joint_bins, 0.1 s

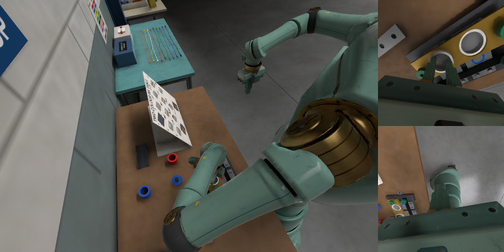R joints 80 41 -94 116 108 -101 127, 376 -156 233, 0 0 -100, -35 -94 0, 0. L joints 37 56 -83 118 68 -85 109, 263 244 53, 0 0 -100, 27 -96 0, 22. Torso joints 511. Base. Camera 56 500 806, 51 -41 -76, -71 -70 -10

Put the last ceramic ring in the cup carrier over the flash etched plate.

128 128 128 128 128 128 128 0 128 127 128 127 127 128 128 58 128 128 128 128
